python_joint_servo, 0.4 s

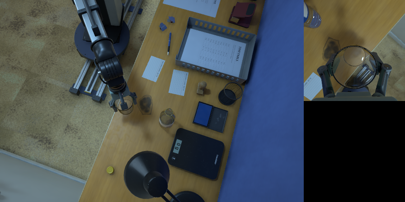R joints -27 91 104 112 0 -72 0, 720 338 846, 29 14 -95, 45 -89 0, 77. Torso joints 561. Base. Camera 982 476 1783, -30 -3 -95, -8 100 0
arm.servo_j([-0.468, 1.586, 0.104, 0.112, -0.003, -1.254, 0.003])
arm.gripper.move(0.077)
torso.move(0.561)
base.move(0.000, 0.000, 0.000)

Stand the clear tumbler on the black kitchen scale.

arm.servo_j([-0.521, 1.589, 0.104, 0.112, -0.024, -1.252, 0.063])
arm.gripper.move(0.065)
